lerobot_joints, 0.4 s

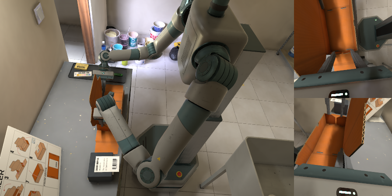R joints 16 21 -23 89 72 -78 -72, 529 -75 38, 0 76 -65, 100 0 1, 2. L joints 26 35 -48 116 51 -94 -33, 458 147 77, 0 -21 -98, -100 -1 0, 63. Torso joints 870. Base. Camera 363 722 1012, -10 -64 -76, -99 1 12
{"right_j1.pos": 15.6, "right_j2.pos": 20.9, "right_j3.pos": -23.1, "right_j4.pos": 88.9, "right_j5.pos": 71.7, "right_j6.pos": -77.5, "right_j7.pos": -72.1, "right_grip.pos": 2, "left_j1.pos": 26.3, "left_j2.pos": 34.7, "left_j3.pos": -48.0, "left_j4.pos": 116.3, "left_j5.pos": 50.7, "left_j6.pos": -94.4, "left_j7.pos": -32.5, "left_grip.pos": 50, "t1.pos": 870.1, "forward.pos": 0.0, "left.pos": 0.0, "turn_left.pos": 0.0}

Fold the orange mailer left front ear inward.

{"right_j1.pos": 15.1, "right_j2.pos": 22.1, "right_j3.pos": -22.6, "right_j4.pos": 90.4, "right_j5.pos": 72.9, "right_j6.pos": -78.6, "right_j7.pos": -71.6, "right_grip.pos": 31, "left_j1.pos": 25.9, "left_j2.pos": 34.5, "left_j3.pos": -48.5, "left_j4.pos": 115.3, "left_j5.pos": 49.5, "left_j6.pos": -93.5, "left_j7.pos": -33.1, "left_grip.pos": 49, "t1.pos": 869.1, "forward.pos": 0.0, "left.pos": 0.1, "turn_left.pos": 0.0}
